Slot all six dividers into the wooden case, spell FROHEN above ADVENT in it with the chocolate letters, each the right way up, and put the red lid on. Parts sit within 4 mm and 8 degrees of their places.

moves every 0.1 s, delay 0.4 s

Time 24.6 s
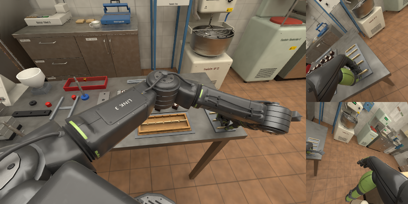C547 R632537267500600500544500590096t515488623i521606624m504606625r487607622l472604602e624537187 L576617325500600500510500401000t515461625i524446626m507446626r490460563l479461556e505560317 E527547

L450485503496527502500r500499497l500499498
L444488503496529502500
L443490503496530503500
L443493502496531504500r499499499l500499498e429494512
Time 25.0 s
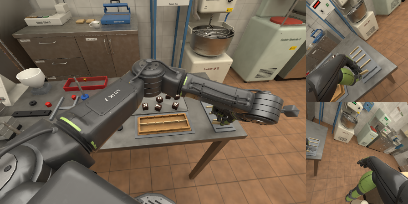C547 R631537267500600500544500590096t515488623i521606624m504606625r487607622l472604602e624537187 L567608325499600498492498400000t514461625i524447626m507446625r490460559l479460554e495556325 E527547

L444495502497532504500
L444498503497531504500
L444500503497531504500r500499499
L443503503498531505500
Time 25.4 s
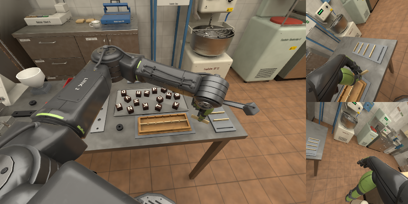C547 R632537267500600500544500590096t515488623i521606624m504606625r487607622l472604602e624537187 L544603326494600494451491413000t514461625i524447626m507446625r490459557l479459552e467551336 E527547

L445505503499530505500
L450508502499528504500e449503478
L456510501500524504500e459503479
L467512501500518503500e471504484
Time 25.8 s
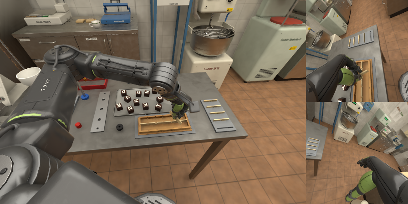C547 R632536266500600500544500590096t515488623i521606624m504606625r487607622l472604602e625537187 L519603328485599495418485446000t514461625i524447626m507446625r490458556l478458551e435551336 E527547

L479514501500512502500e483505490
L489510501500506501500e492503495
L496505500
hold
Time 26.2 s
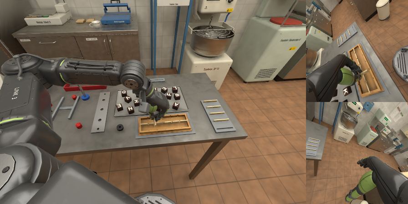C547 R632537267500600500544500590096t515488623i521606624m504606625r487607622l472604602e625538187 L499608329478598501404479481000t514461625i524447626m507446625r490457556l478458551e412554327 E527547

hold
L499499500
hold
hold
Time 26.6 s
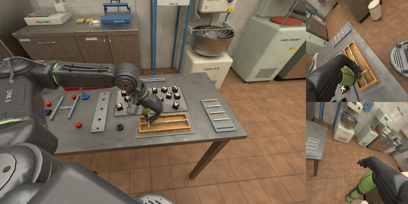C547 R632537267500600500544500590096t515488623i521606624m504606625r487607622l472604602e625537187 L495611329478597503403478488000t514461625i524447626m507446625r490457556l478458551e407554323 E527547

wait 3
L499502499500497503500
L499504499500495505500
L500505500499496503500
L500505500
L500503499
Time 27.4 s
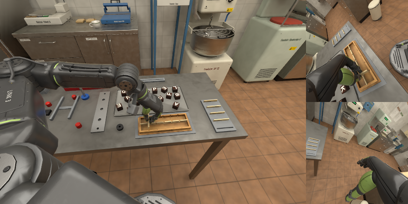C547 R632537267500600500544500590096t515488623i521606624m504606625r487607622l472604602e625537187 L495611329477597502403477488000t514461625i524447626m507446625r490457556l478458551e407554323 E527547

L500501499501500500500t502487496
L501501499
L500501498501500500500
L498501498500500499500
